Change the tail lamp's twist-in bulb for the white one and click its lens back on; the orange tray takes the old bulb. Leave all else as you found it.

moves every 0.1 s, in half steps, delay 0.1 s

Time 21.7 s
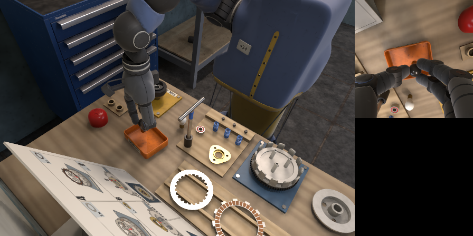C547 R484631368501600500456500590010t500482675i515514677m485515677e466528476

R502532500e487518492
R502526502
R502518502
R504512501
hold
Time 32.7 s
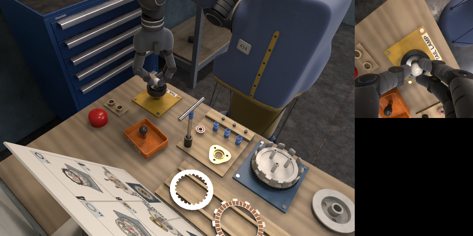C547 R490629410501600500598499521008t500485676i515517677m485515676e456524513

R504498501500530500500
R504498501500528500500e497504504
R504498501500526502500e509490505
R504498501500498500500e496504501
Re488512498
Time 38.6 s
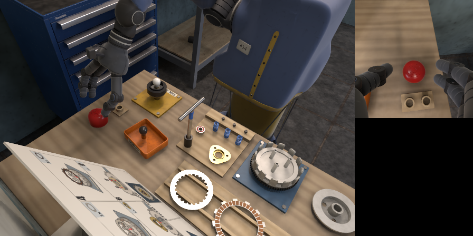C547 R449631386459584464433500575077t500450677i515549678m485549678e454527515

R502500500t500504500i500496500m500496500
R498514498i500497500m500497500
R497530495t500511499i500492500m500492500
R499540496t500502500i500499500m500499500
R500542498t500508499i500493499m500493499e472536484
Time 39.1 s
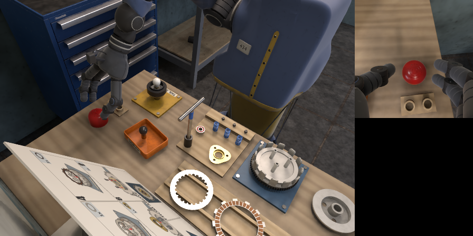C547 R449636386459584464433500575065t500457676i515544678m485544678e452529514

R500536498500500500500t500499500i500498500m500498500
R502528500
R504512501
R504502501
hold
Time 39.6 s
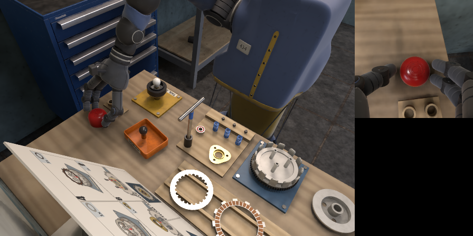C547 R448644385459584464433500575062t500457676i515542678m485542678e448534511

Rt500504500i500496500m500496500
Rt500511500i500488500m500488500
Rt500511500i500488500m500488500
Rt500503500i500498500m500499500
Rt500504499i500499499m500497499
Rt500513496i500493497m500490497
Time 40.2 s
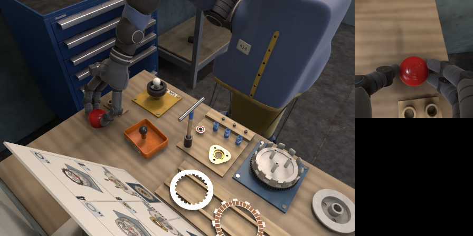C547 R448644385459584464433500575048t500463677i515533678m485535679e448534511

Rt500521494i500485496m500482496
Rt500520494m500483496
Rt500521493i500484496m500480495
hold
Rt500521494i500485497
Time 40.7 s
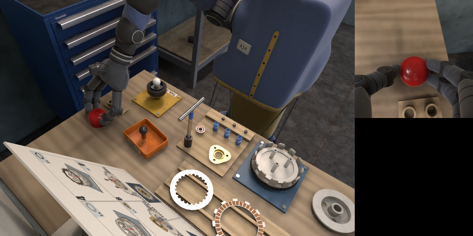C547 R448644385459584464433500575044t500466676i515532677m485534678e448534511

hold
hold
R504476501
R504452501
R504424501
R506410503e522470528
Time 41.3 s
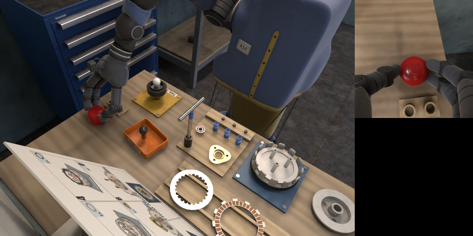C547 R448639385459584464433500575044t500466676i515531677m485534678e449533513

R523406512500496500500e527466536
R543414523500490500500e523470546
R565440538500486500500
R581468551502482500500
R589488554502480500500e504496551
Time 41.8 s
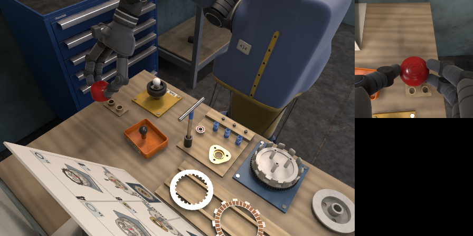C547 R457618390462584461429501570044t500466676i515531677m485534678e455524524

R591496554500480500500e505496549
R591500554502480500500e503498547
R591500554502480498500e501502545
R587504552502480498500e500504542
R580512549500482498500e499504534
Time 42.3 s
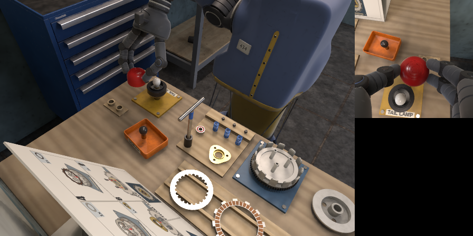C547 R481616405469583455417500556044t500466676i515531677m485534678e458522536

R554532532500488498500e490512513
R526548514e481518491
R508546503e482520485
R504528501
R504516501
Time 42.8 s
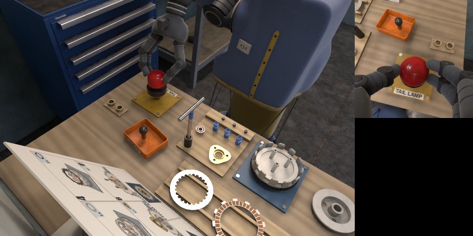C547 R492625411473584452413500549044t500466676i515531677m485534678e457523537

R504512501
R504514501
R504514501
hold
hold
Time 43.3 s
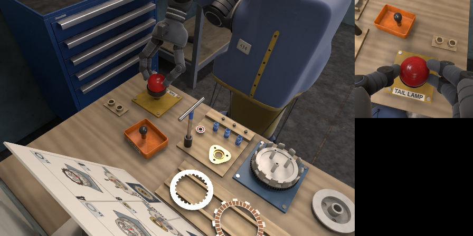C547 R492628412473583452413500548044t500466676i515532678m485534678e455524536

R504502499
R504496499
R504494499
hold
hold
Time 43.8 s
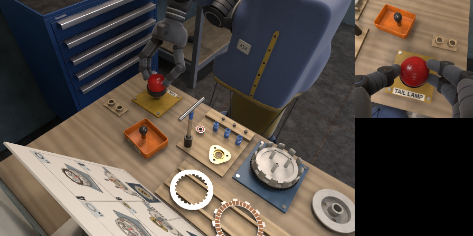C547 R492628412474584452413500548044t500466676i515532678m485535678e455525536

R504498499t500511497i500492498m500490498
Rt500499500i500499500m500499500
Rt500498500i500501500m500501500
R504494499t500497500i500502500m500502500
R504478499t500497500i500503500m500503500
R504460501t500492500i500509500m500507500e510494526
R506440511t500486501i500516500m500516500e516488541
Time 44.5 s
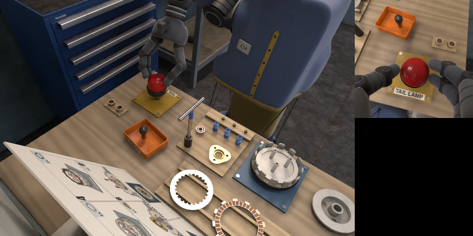C547 R493625411474584452412500548052t500462676i515535678m485539678e456524537

R513428520m500512500e504502541
R516428527t500492501m500507500e491514535
R516438529502500500500t500496500i500503500e497510534
R515452522e507500531
R514468516e509498524
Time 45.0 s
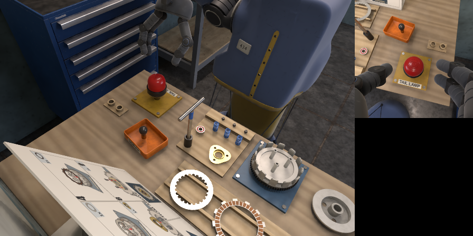C547 R496608418474584452412500548079t500449677i515550678m485551678e458523546

R509482507
hold
R502498500
hold
hold
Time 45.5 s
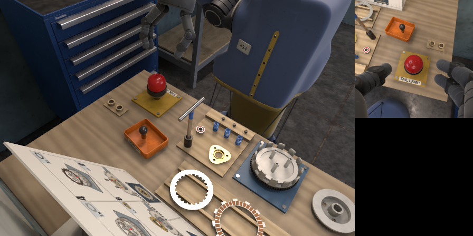C547 R497605419474584453412500548080t500448677i515550678m485551678e460522549

R504498501
hold
hold
hold
hold
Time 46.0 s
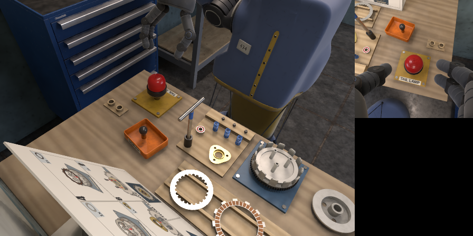C547 R497605419474584453412500548080t500448677i515550678m485551678e460522549

hold
hold
hold
hold
hold
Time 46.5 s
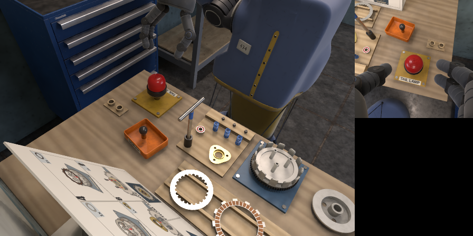C547 R497605419474584453412500548080t500448677i515550678m485551678e460522549

done
